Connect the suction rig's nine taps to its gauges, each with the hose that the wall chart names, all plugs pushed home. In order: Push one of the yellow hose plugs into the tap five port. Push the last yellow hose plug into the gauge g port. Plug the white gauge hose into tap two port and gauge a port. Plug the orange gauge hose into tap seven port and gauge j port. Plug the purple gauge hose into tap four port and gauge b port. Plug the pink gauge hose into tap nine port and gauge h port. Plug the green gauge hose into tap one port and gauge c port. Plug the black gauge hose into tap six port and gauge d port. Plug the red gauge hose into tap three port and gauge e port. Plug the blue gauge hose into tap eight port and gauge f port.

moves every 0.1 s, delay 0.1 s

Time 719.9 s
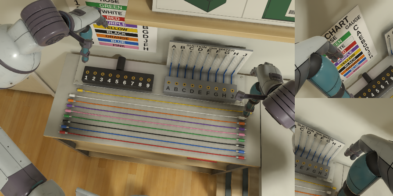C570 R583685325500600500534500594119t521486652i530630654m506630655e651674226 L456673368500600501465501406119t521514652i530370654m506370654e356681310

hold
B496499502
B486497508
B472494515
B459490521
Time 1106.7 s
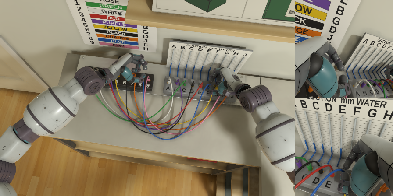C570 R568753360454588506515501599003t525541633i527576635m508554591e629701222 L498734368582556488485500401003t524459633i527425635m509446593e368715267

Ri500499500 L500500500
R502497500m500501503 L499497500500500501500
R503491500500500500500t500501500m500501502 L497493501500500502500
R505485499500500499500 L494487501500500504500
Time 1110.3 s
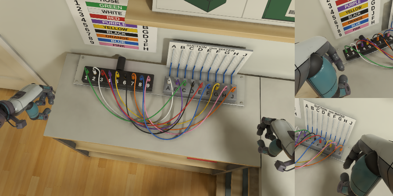C570 R595713293475597504515500599003t524541633i527575635m508555594e653688163 L412714326527596495485499401003t524459633i527425635m509446593e322692217

L511505530500500498500
L512505533e513498526
L513506536500500499500e516497529
L515508540501500498500e519501532
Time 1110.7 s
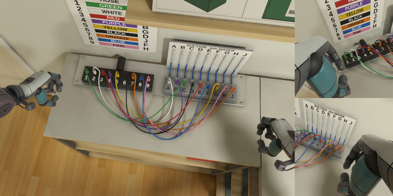C570 R595714294475597504515500599003t524541633i527575635m508555594e653688163 L418716340529595494485499401003t524459633i527424635m509446593e328692229

L516512543501500498500e521504533
L516516544501500498500e522504532
L517518544501499498500e524505532
L516521541501499498500e524507530
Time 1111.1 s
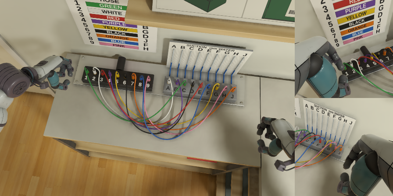C570 R595714294475597504515500599003t524541633i527575635m508555594e653688163 L425722359533594494484499401003t524459633i527424635m509446593e338694244

L515523538501500498500e524508528
L513525534501500498500e522510524
L512526529501499497500e519511520
L510528522e515512515
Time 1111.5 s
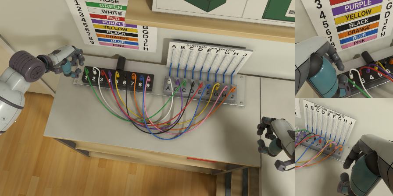C570 R595714294475597504515500599003t524541633i527575635m508555594e653688163 L432732374536593493484499401003t524459633i527424635m509446593e348698254

L509527517e512510511
L508524512
L507522508
L507520504
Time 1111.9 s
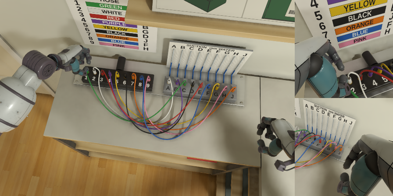C570 R595714294475597504515500599003t524541633i527575635m508555594e653688163 L436743380537593494484499401003t524459633i527424635m509446593e353702258

L507517502
L506513501
L505509500
L503504499
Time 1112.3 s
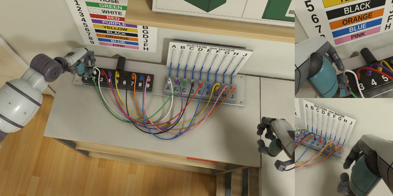C570 R595714294475597504515500599003t524541633i527575635m508555594e653688163 L439749380537593494485500401004t524459633i527424635m509446593e355705259

hold
L500500500
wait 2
Lt500499500i500502500
Lt500495500i501505500
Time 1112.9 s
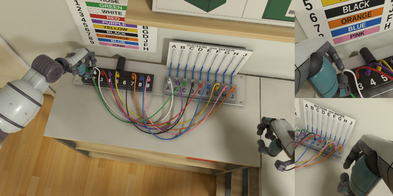C570 R595714294474597504515500599003t524541633i527575635m508555594e653688163 L439749380537593494485500401003t524459633i527424635m509446593e354705259

hold
Li501505500
Lt499497500i500505500
Lt499497500i500505500
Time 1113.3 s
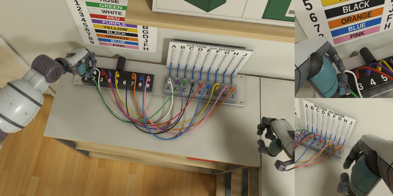C570 R595714294474597504515500599003t524541633i527575635m508555594e653688163 L439749380537593494485500401000t525455633i528429636m509446593e354705259

Lt499496500i500505500
Lt500496499i501505499
Lt500495500i501506499
Lt501496498i501504498
Lt501487493i502512493m500500497
